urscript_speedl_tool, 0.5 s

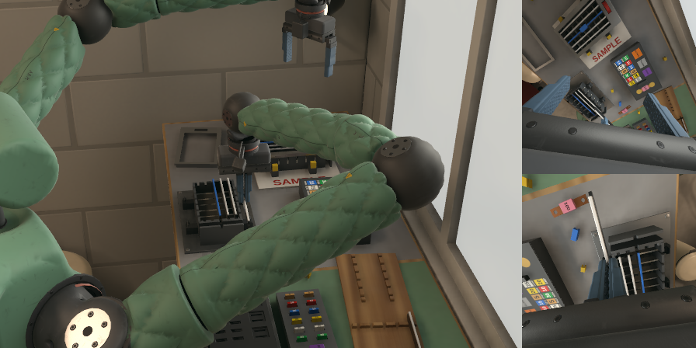R -30 1004 1490, 0 100 0, -99 0 -14, 3. L 114 787 1717, 0 100 0, 75 0 -66, 110. Base. Camera 1127, 0 54 84, 100 -1 0

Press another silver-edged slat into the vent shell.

speedl(in_tool([-0.182, 0.128, 0.028, 0.00, 0.01, -0.04]), a=5) # right
rq_move(255) # right
speedl(in_tool([0.000, -0.003, 0.000, 0.00, 0.00, 0.00]), a=5) # left
rq_move(0) # left
set_base([0.000, 0.000, 0.000])
